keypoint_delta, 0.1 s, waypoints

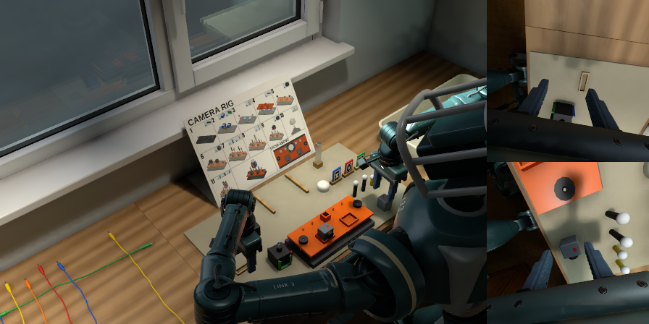R 360 1099 1112, -1 100 0, -50 0 86, 51. L -54 1072 853, 0 100 0, -53 0 85, 60. Base. Camera 1188, -3 65 76, 100 5 0

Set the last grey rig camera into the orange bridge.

R512516508506499505497499499 L500500500500500500500500500 B500500500
